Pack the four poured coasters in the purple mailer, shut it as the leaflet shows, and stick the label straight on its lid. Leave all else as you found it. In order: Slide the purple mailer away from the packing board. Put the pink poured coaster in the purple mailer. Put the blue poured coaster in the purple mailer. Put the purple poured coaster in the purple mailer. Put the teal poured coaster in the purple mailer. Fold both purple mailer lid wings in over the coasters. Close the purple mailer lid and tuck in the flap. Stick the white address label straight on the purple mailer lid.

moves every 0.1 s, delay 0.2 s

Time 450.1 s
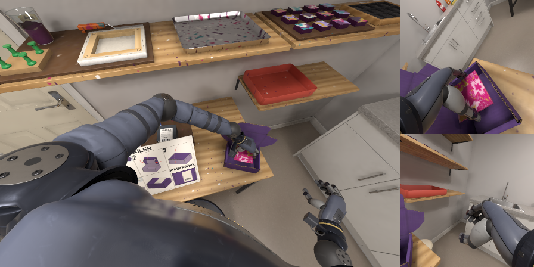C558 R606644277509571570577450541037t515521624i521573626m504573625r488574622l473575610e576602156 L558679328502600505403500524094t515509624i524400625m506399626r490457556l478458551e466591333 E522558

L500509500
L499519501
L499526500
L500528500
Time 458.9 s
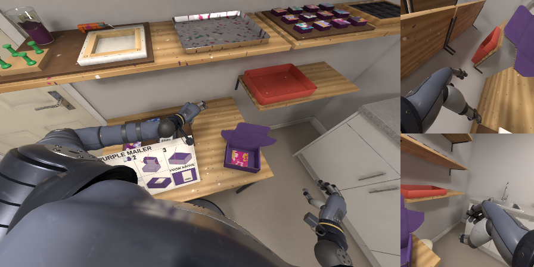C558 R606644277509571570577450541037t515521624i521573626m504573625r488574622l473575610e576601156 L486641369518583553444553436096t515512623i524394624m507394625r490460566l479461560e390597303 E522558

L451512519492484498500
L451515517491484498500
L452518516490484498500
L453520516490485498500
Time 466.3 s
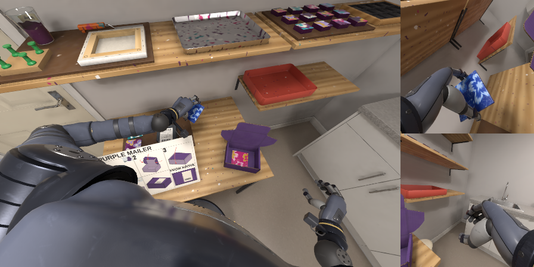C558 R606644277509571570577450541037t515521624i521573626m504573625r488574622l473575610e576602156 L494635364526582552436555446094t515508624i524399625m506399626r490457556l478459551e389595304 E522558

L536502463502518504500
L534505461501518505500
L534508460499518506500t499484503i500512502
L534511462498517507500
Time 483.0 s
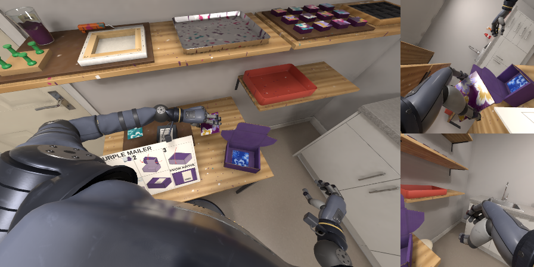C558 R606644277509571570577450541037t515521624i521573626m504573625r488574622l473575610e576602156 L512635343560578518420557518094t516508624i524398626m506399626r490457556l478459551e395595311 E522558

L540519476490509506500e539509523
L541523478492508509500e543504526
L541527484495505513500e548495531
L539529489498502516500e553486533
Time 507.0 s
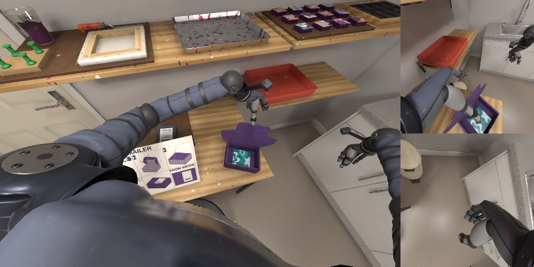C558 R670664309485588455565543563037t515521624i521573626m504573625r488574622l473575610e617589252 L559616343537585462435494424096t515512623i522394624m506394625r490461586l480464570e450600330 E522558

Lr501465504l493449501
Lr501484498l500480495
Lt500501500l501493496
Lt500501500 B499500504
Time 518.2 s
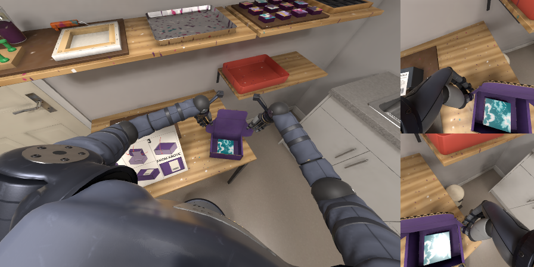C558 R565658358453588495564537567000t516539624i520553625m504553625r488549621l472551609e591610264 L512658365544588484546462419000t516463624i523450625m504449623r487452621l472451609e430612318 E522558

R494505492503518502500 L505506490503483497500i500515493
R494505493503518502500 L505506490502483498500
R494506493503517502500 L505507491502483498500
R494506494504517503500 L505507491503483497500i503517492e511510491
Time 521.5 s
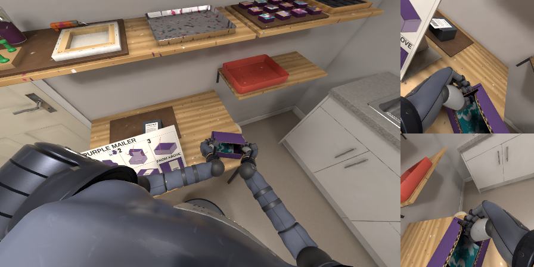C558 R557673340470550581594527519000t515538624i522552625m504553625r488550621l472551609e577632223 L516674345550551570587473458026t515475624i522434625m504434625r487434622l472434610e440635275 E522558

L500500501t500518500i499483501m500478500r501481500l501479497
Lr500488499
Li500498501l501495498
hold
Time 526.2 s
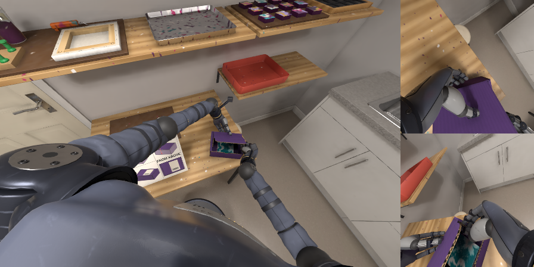C558 R557673340470550581595526519000t516538624i522553625m505553625r488550621l472551609e577632223 L542679364550555433492426433080t516501624i521406625m504406625r487405621l472404607e466607322 E522558

Rt502522491i498491496m500492496r500497499 L500500500t499498500
Rt501510497i499496499m500497499r500499499
Rt500499500i500501500m500501500r500501500
Rt500498500i501502500m500502500r500502500l500502500
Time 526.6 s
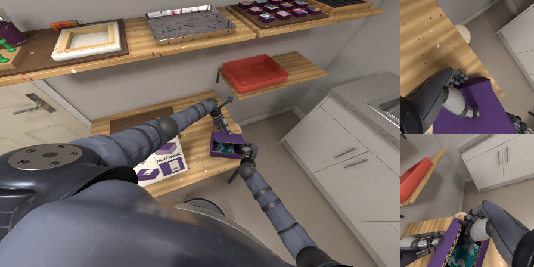C558 R557673340470550581595526519000t516538624i521553625m505553625r488550621l472551609e577632223 L542679364550555433492426433080t515501624i521406625m504406625r487405621l472404607e465607322 E522558

Rt500497500i501503500m500503500r500503500l500504500
Rt500497500i501504500m500504500r500504500l500505500
Rt500492500i500510500m500510500r499513500l499514500
Rt500494500i500511500m500512500r500514501l500513500
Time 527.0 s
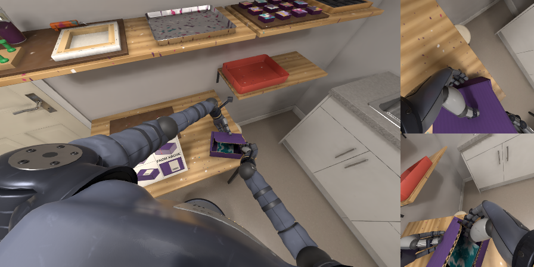C558 R557674340469551581594527519006t516535624i522556625m505556625r488553621l472553609e577632223 L542679364550555433492426433080t515501624i521406625m504406625r487405621l472404607e465607322 E522558

Rt499496500i499507500m500508500r500512500
Ri499502500m500502500r500507500l501504500 Lt499499500
Rr500501500
R500498497r500498500
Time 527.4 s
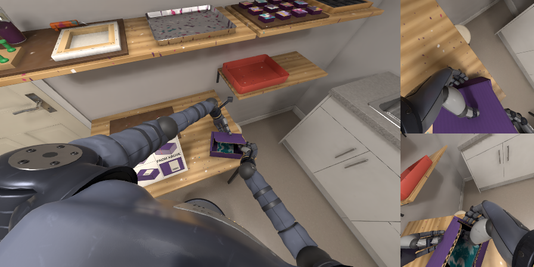C558 R556674340469551580594527519023t515529624i522566625m505567625r488568621l472567609e577632223 L542679364550555433492426433079t515500624i521406625m504406625r487405621l472404607e465607322 E522558

R501496494r500497500
R502494487
R502490481
R502487476500498499500
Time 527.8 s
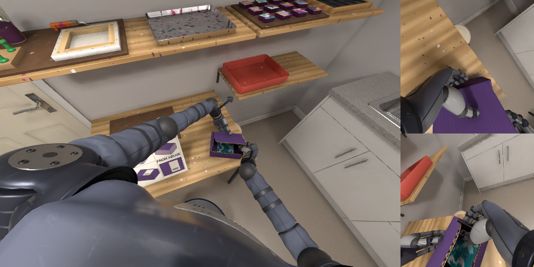C558 R557673338469551580594527519023t515528624i522566625m505566625r488567621l473568609e578632220 L542679364550555433492426433079t515500624i521406625m504406625r487405621l472404607e465607322 E522558

R502486472499496497500e518492478
R501485467497493494500e524488476
R500484463496489491500e528484474
R498487466495487490500e527483478
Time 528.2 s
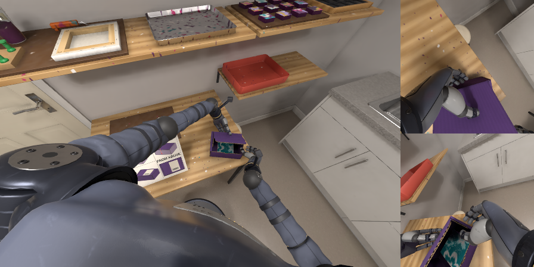C558 R557667327467553578594524523023t515528624i522566625m505566625r488566621l473568609e585629210 L542679364550555433492426433079t515500624i521406625m504406625r487405621l472404607e466607322 E522558

R496491473495487489500e522484486 Lt499500500
R492497482495487488500e516489495
R488501491495486488500
R487504495495486488500
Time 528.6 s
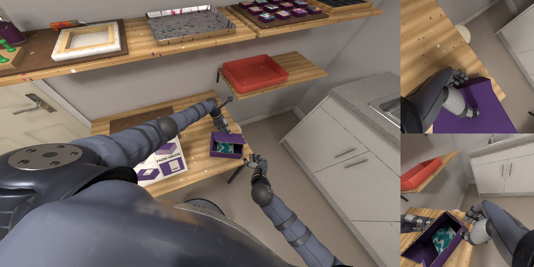C558 R556663313463564567591512539023t515528624i522566625m505566625r488566621l473568609e595622204 L542679364550555433492426433079t515500624i521406625m504406625r487405621l472404607e465607322 E522558

R487504496495486488500
R487504495495486488500
R487505495495486489500
R486505495494486489500 L499501499502500500500
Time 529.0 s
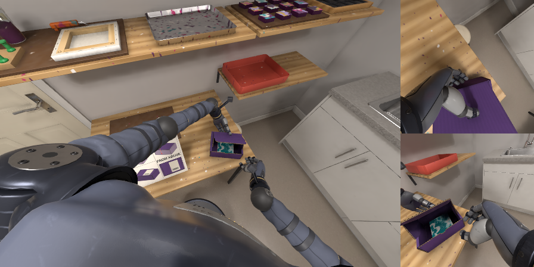C558 R550664309463576553582499557023t515528624i522566625m505566625r488566621l473568609e598621207 L542679364550555433492426433079t515500624i521406625m504406625r487405621l472404607e465607322 E522558

R486504496494486488500e505498514 L500501498504500500500
R486504495495486488500e504498515 L499502496507500499500
R486505495495486488500m499500500 L500502495509500499500
R486505495495486488500 L499503493510500499500
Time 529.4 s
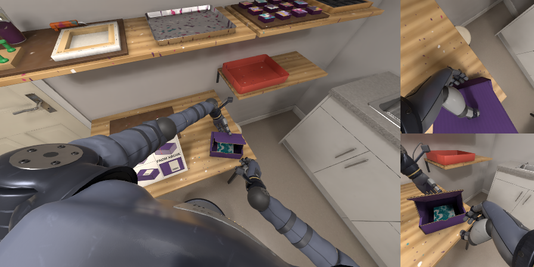C558 R544667306469587537565490576023t515528624i522566625m505566625r488566621l473568609e600620212 L541679364550559437492430429080t516501624i521406625m504406625r487405621l472404607e461610321 E522558

R486504495494487488500 L500502493512500498500
R486504495494487488500 L500503493512500498500t497499500
R486504496495486489500 L500503493511500499500
R486504499495486489500 L500504494509500499500
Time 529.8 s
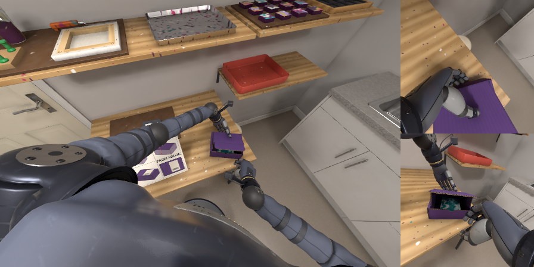C558 R538669304478594526548488587023t515528624i522566625m504566625r488566621l473568609e599621218 L541680362551566446491441420079t516500624i521406625m504406625r487405621l472404607e453615317 E522558

R486503502494486488500 L501503495507500499500t496501500
R487501507495486488500e495501528 L501502496505500499500
R488501511495487489500e495499530
R491500511496490492500 Lt497501500
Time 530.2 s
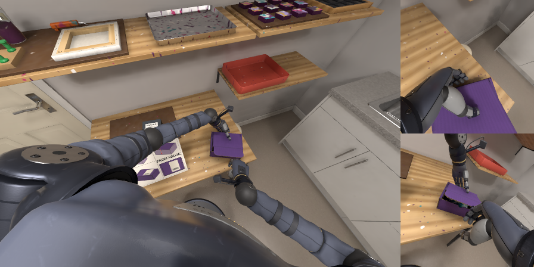C558 R532671305493599513523488597023t515528624i522566625m504566625r488566621l473568609e597622228 L541681361552572454490452413078t515500625i521406625m504406625r487405621l472404607e449617315 E522558

R494499507497494495500 L499502499501501500500
R497500503499497497500 Lt497501500
hold
R500499500500500500500
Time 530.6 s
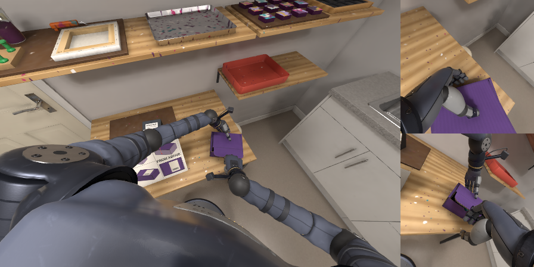C558 R530671307501600508512491599023t515528624i522566625m504566625r488566621l473568609e595622235 L541682360552572455489453413079t515501625i521406625m504406625r487405621l472404607e449617315 E522558

L500501499
R500500500 Lt497501499
R500504499501499500500 L498502497503499500500
R501508499502498500500 L497502495506498500500
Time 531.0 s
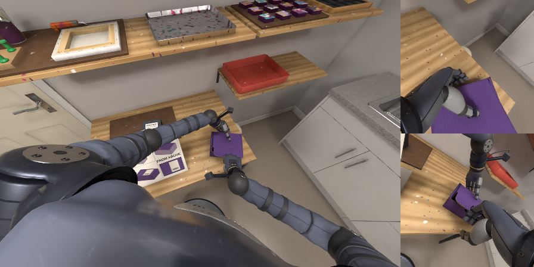C558 R530671308501600509512491599023t515528624i522566625m504566625r488566621l473568609e595622235 L541682360552572455489453412080t515501625i521406625m504406625r487405621l472404607e449617315 E522558

R501510500503498500500 L497502495506498499500
R500509502504499500500 L499502496505499499500t497500500
R500508504504500500500 L500501499501500500500
R500508504505500500500 L500500502495500501500t497499500
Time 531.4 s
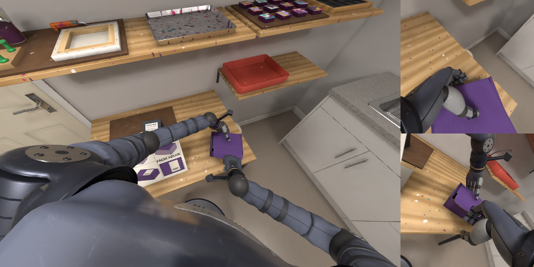C558 R530675308501599512509488599022t515528624i522566625m504565625r488566621l473568609e595622234 L540682359554575461491459409080t515501624i521406625m504406625r487405621l472404607e445619312 E522558

R501507504506500499500 L501498506489500501500
R501506504506500499500m501506502 L501497508485500501500t501499500
R500506504506500500500 L501496508483500501500t502500500
R500506504507500500500m501507502 L501496508483500502500t502500500r500502501
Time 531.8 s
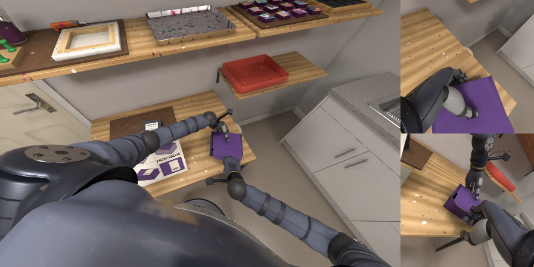C558 R530678309502598520509480598021t515528624i522566625m504562624r488566621l473568609e594623231 L540682360553571453492449414080t512501624i521406625m504406625r487404621l472404607e450616316 E522558

R501505508506500499500m500508502 L501497507485500502500r500504501
R501503512505500499500m500509503 L501498505487500501500t501500500
R502503516504500500500m499510503e498500509 L501499503490500501500r500507501
R502504519503500500500m499513504 L501500499493500501500r500509501l499502501
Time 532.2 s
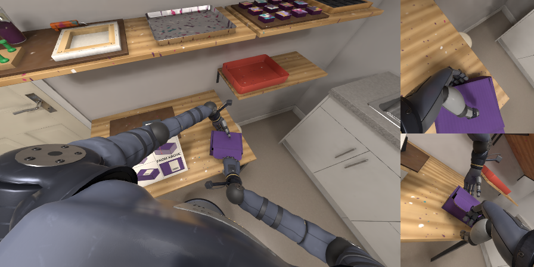C558 R530680311503596529509471595020t515528624i522566625m505560623r488566621l473568609e592625230 L540680364551559438493431428080t514500624i521406625m504404625r488400621l473403606e460610321 E522558

R503503522502500500500m499517505 Lm500504500r499511502
R503500524502500500500m499519506 Lr499513502l499505502
R502499523502500500500m500520505 Lm500507501r499515502
R502500520502500500500m500512502 L501500497r499513501l499503501
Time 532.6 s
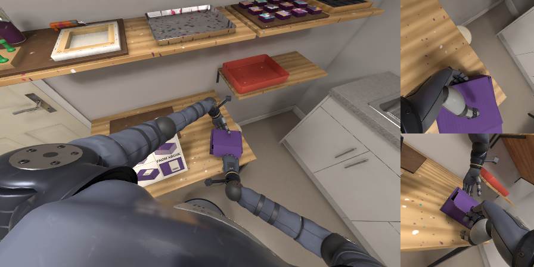C558 R531681318503594533510467594021t515528624i521565625m504562625r488566621l473568609e591625233 L540679365551555434493426433081t515500624i521406625m504403625r488400621l473402606e464608322 E522558

R502501519502500500500m500506500 Lm500499500l500504502
R502500519503499500500m500504500 Ll500501500
R501499513m500502500 Ll500498499
Rm500501500 Lt499498500
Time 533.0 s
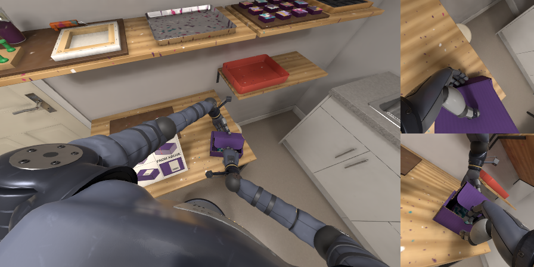C558 R532682326504593536509464593026t515528624i521566625m504573627r488566621l473568609e589625237 L540679364551554433493425434080t516502624i521406625m504407625r487407622l472408608e464608322 E522558

Rm500499500 Ll500499500
Rm500498499 Lr500506500
Rm500497499 Lt498498500r500505500l501500500
Ll500499500
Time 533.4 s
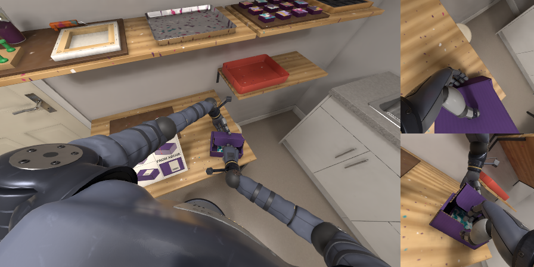C558 R532681329503593537509463592025t515528624i521566625m504571627r488566621l473568609e589625238 L540679364551554433493425434080t516501624i521406625m504406625r487408622l472405607e464608322 E522558

Rm500498500 Lt498498501r500504500
hold
Rm500499500 Lr500503501
hold
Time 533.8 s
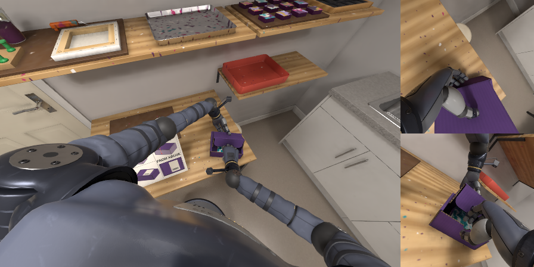C558 R532681329503593537509462592023t515528624i521566625m504566625r488566621l473568609e589625238 L540679364551554433493425434079t514500625i521406625m504406625r487408622l473406607e464608322 E522558

Lt499500500r501503501
Lt500500499r501503500
R500501500501500500500 L501501499501500500500t500501499r500502500
R500504498506500499500e498502495 L500501496507500500500r500502500
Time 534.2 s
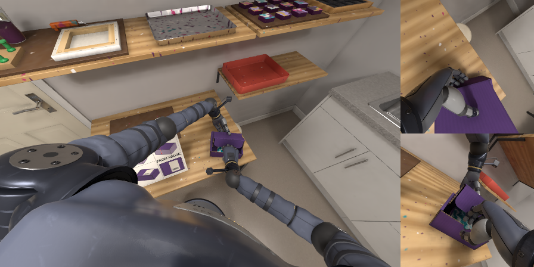C558 R532681329503593537509462592022t515528624i521566625m504565625r488566621l473568609e589625238 L540679364551554433493425434078t514499625i521406625m504406625r488407622l473406607e464608322 E522558

R500506495511501499500e495505490 L500502493513500499500r500501500
R500506494515500499500m501501501e493506487 L499503491515500498500e470514491
R499505494516500498500m501502501 L499504491514500498500r500499500e474511492
R499505495516500498500 L500505492515499499500
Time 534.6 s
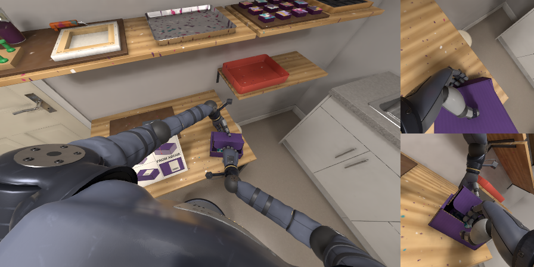C558 R532683328505586551509449586022t515528624i521566625m504564625r488566621l473568609e587627234 L540680362552563442492436424079t515500624i521406625m504406625r488408622l473406607e455613319 E522558

R499504495516500499500m500503501 L500505494515499499500r500498500
R500502492515500499500 L500505496515500498500
R498499487513499499500m499501500 L500505497515500498500
R498494480509500499500 L500505498515500498500t498499501
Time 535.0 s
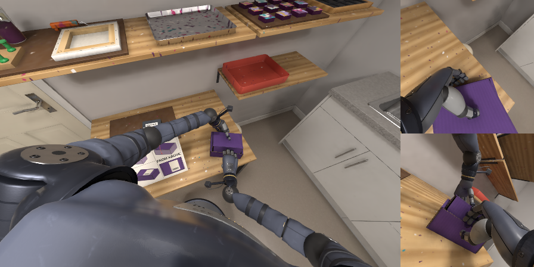C558 R532684325507572570507430571023t515528624i521566625m505566626r488566621l473568609e583629230 L540682361553573457492454412080t516502624i521406625m504406625r488406622l473406607e447617315 E522558

R498490476505500499500m500499499 L500505499515500499500
R498488480503500500500 L500506497515500499500
R499490487501500500500 L500505496513500498500t497496500r500499500
R500495495 L500503497508500499500t497496500
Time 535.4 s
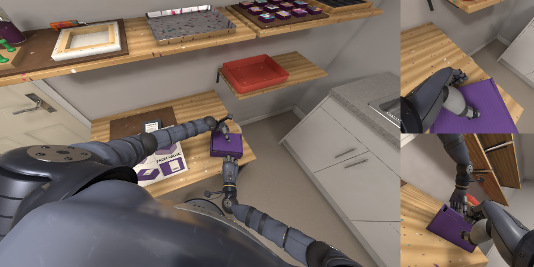C558 R531680317508564576506423564023t515528624i521566625m504566625r488566621l473568609e584629225 L540684361555579473491473404082t516503625i521406625m504406625r488406622l473406607e444620311 E522558

R501499499 Lt497497500
Lt497497500
hold
R500498502 L500500500t497496500
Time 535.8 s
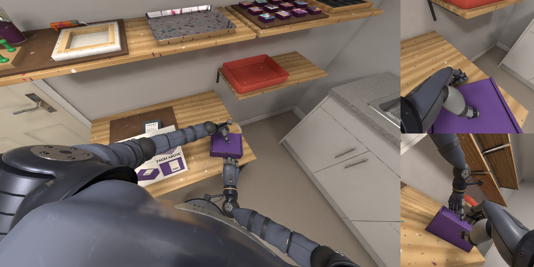C558 R531679315508564576506423564022t515528624i521566625m504566625r488566621l473568609e585629223 L540684360555580478491479403081t516502624i521406625m504406625r488405622l473406607e443622308 E522558

R503488507 L500496502
R506477514499499500500 L500490503
R510466521498498500500e519489509 L500482503t500499500
R512458525498498500500e522487512 L498477503502502500500t502502500
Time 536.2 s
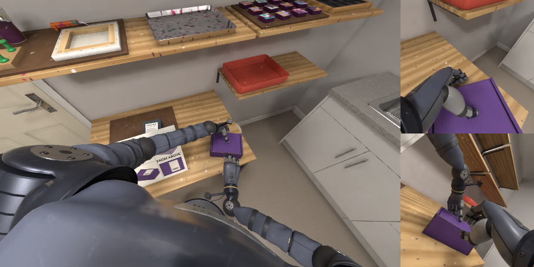C558 R532673318507565576506424565022t515528624i521566625m504566625r488566621l473568609e588628224 L540682361555580478491480402077t513498624i521406625m504406625r488405622l473406607e442622309 E522558

R513454526497498500500e521486512 L490476509507505502500
R514453526495498500500e521485513 L481477515511508505500
R516453526493499501500e522482517 L477477517513511506500
R517453525492498501500e523478521 L475477518514512506500
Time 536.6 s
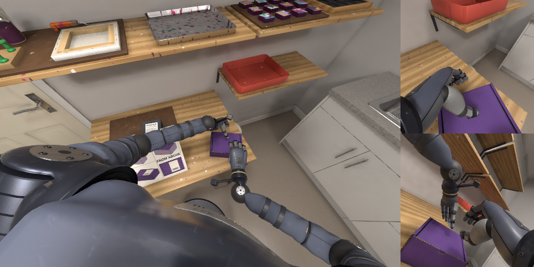C558 R538654330505569572504427569022t515528624i521566625m504566625r488566621l473568609e597621229 L536672365551584482485489402079t515500624i521406625m504406625r488405622l473406607e436618312 E522558

R519453524490497501500e526471525 L475476519514511507500
R523454523488496501500e528464527 L475477517514511508500
R528457522486495502500e532455525 L475477516514511507500
R532461520484492502500 L474478516514511508500
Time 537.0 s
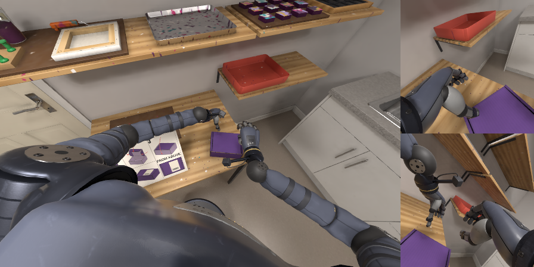C558 R547634340501579561502439579022t515528624i521566625m504566625r488566621l473568609e609609240 L524663373539592494468507406079t515500624i521406625m504406625r488405622l473406607e425610318 E522558

R538467518485489503500 L474478516514512508500
R543474515487487504500 L475478515514512508500
R545484510491487504500 L477481513513510508500e480477507
R545492505494487505500 L479483511511509508500e483479506
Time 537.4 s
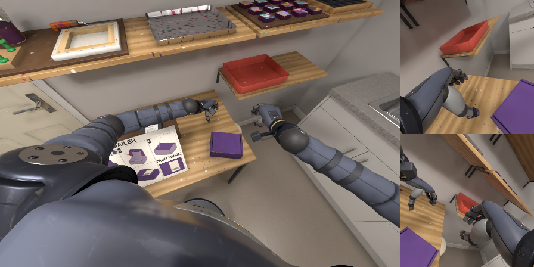C558 R565619348489591541488458590022t515528624i521566625m504566625r488566621l473568609e623585244 L511652382527596511448524418079t515500624i521406625m504406625r488405622l473406607e415601321 E522558

R544503499500489505500 L479483511511509508500e484481504
R543514492506491506500 L479483511512510509500
R535524485509494505500 L480485509512510509500
R523525481511499502500 L484488507510509507500
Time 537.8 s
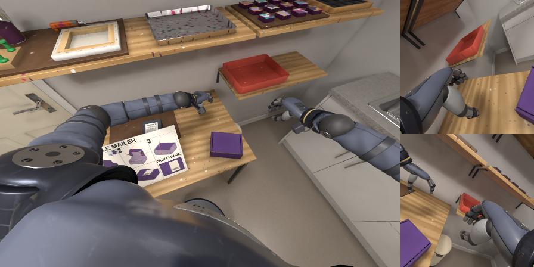C558 R581620347477589539478456587022t515528624i521566625m504566625r488566621l473568609e630568237 L503645387518596523435529429079t515500624i521406625m504406625r488405622l473406607e407592323 E522558

R511528478511501501500 L486490506508508507500
R508529477511501500500 L487490506508507507500
R506531476511501500500 L487491506508507507500
R503533475510501499500 L487492505508508507500
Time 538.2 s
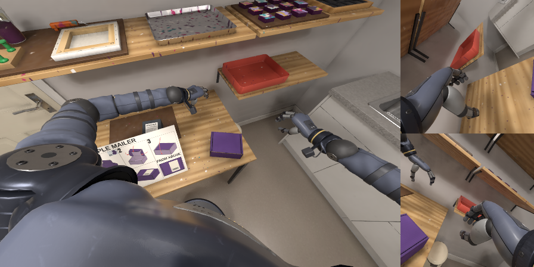C558 R588631339475581554478441578022t515528624i521566625m504566625r488566621l473568609e629580224 L496640390511593535424530443079t515500624i521406625m504406625r488405622l473406607e402586323 E522558

R502537473509501499500e488525476 L486491505509509508500
R502543471508501499500e490519482 L485492505511511510500
R503546471506500499500 L484492505512512512500
R503546473503499499500 L484493505513513513500
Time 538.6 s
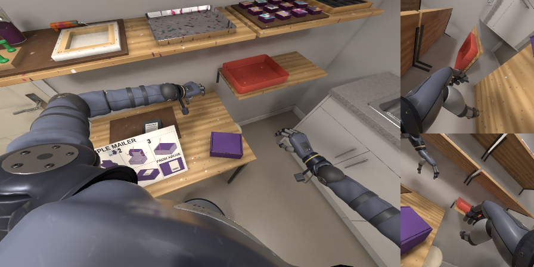C558 R590650325477572566478431569022t515528624i521566625m504566625r488566621l473568609e624592213 L489636394504587549411526461079t515500624i521406625m504406625r488405622l473406607e398580323 E522558

R503535480501499500500 L484494504514515513500
R502520489500499500500 L484496502515516514500
R500508496 L485497501516516515500
R499502499 L487499500516516514500
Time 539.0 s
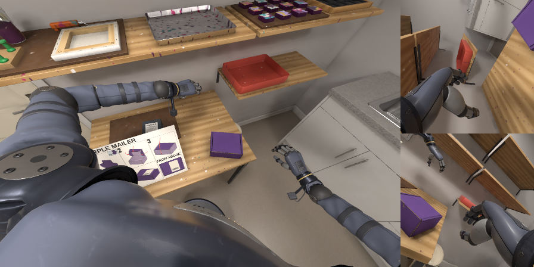C558 R590662318477571567477429567022t515528624i521566625m504566625r488566621l473568609e621596211 L482633396500576565402514484079t515500624i521406625m504406625r488405622l473406607e394574322 E522558

L488500500517516514500
L488501499517516514500
L489502498518516513500
L490503497519515512500
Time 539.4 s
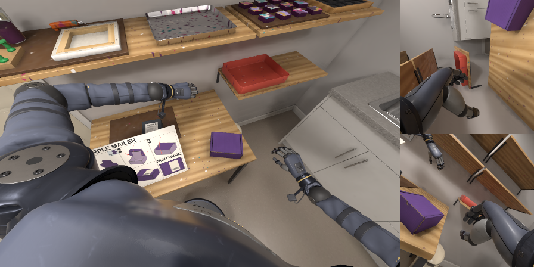C558 R590663318477571567476429567022t515528624i521566625m504566625r488566621l473568609e621596211 L477632396504557582401493510079t515500624i521406625m504406625r488405622l473406607e390570320 E522558

L489504497519515512500
L489505498519515512500
L489506498519515512500
L490506497519515512500
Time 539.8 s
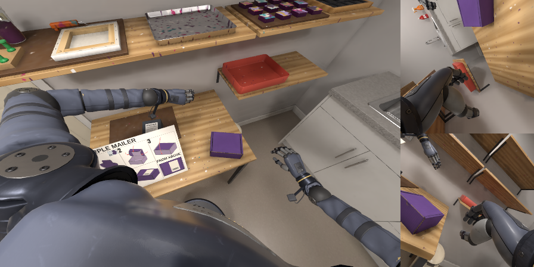C558 R590663318477571567476430567022t515528624i521566625m504566625r488566621l473568609e621596211 L472633396518530594410467528079t515500624i521406625m504406625r488405622l473406607e387573315 E522558

L490506497519515512500
L490507497519515513500
L489508497518515514500
L488508496517516514500
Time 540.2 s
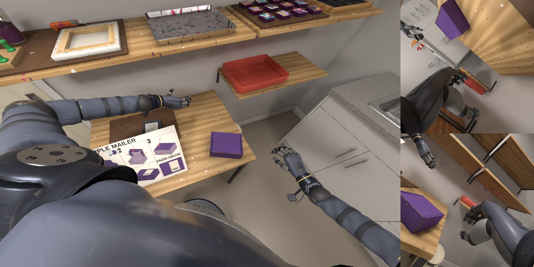C558 R590663318477571566476430567022t515528624i521566625m504566625r488566621l473568609e621596211 L469635394534510593424444534079t515500624i521406625m504406625r488405622l473406607e384578309 E522558

L487509496516517514500
L487510495515518514500
L485511493514518514500
L483512492514518514500
